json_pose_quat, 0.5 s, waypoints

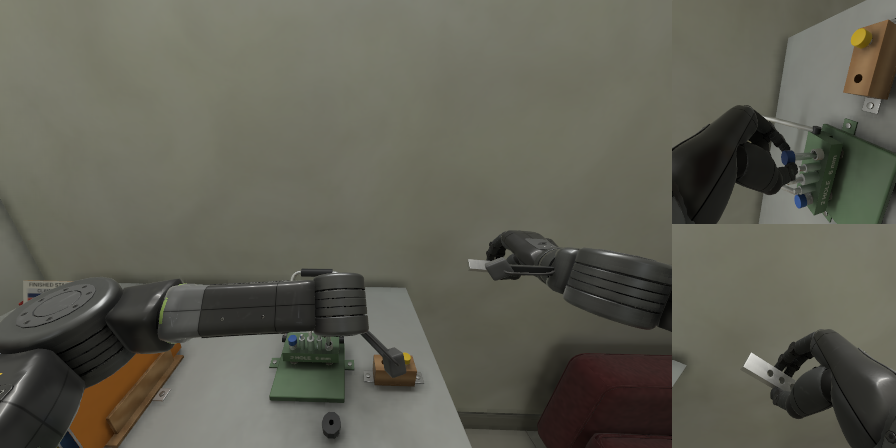R 601 -328 236, 57 -11 -81, 80 -15 58, 17, tips 14 31 124, 24 63 126, 6 64 125, -10 43 56, -22 42 51. L 552 25 117, 27 45 -85, -86 52 1, 6, tips 15 -32 124, 16 -62 125, 7 -45 64, -10 -42 57, -22 -42 51. Base. Camera 186 0 488, 93 2 -36, 2 -100 -1
{"right": {"position": [0.601, -0.328, 0.236], "rotation": [0.237, 0.734, 0.607, 0.194], "gripper": 0.017, "thumb": [0.014, 0.031, 0.124], "index": [0.024, 0.063, 0.126], "middle": [0.006, 0.064, 0.125], "ring": [-0.010, 0.043, 0.056], "little": [-0.022, 0.042, 0.051]}, "left": {"position": [0.552, 0.025, 0.117], "rotation": [0.236, -0.472, 0.838, 0.137], "gripper": 0.006, "thumb": [0.015, -0.032, 0.124], "index": [0.016, -0.062, 0.125], "middle": [0.007, -0.045, 0.064], "ring": [-0.010, -0.042, 0.057], "little": [-0.022, -0.042, 0.051]}, "base": [0.000, 0.000, 0.000]}

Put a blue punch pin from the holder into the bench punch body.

{"right": {"gripper": 0.003, "thumb": [0.016, 0.047, 0.119], "index": [0.023, 0.055, 0.123], "middle": [0.006, 0.056, 0.122], "ring": [-0.011, 0.043, 0.056], "little": [-0.021, 0.041, 0.051]}, "left": {"position": [0.551, 0.025, 0.079], "gripper": 0.000, "thumb": [0.016, -0.036, 0.123], "index": [0.016, -0.058, 0.124], "middle": [0.007, -0.045, 0.063], "ring": [-0.010, -0.042, 0.056], "little": [-0.021, -0.041, 0.052]}}
